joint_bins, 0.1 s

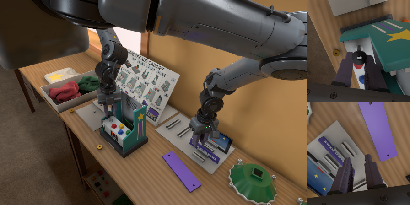R joints 76 48 -123 95 -48 -13 71, 404 -308 141, 0 0 -100, -90 44 0, 25. L joints 68 14 -121 112 -62 -33 70, 231 60 152, 0 0 -100, 90 -43 0, 25. Torso joints 711. Base. Camera -122 -534 728, 58 55 -60, 71 -70 6

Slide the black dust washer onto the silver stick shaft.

128 128 128 128 128 128 128 68 127 129 127 128 131 126 125 1 128 128 128 128
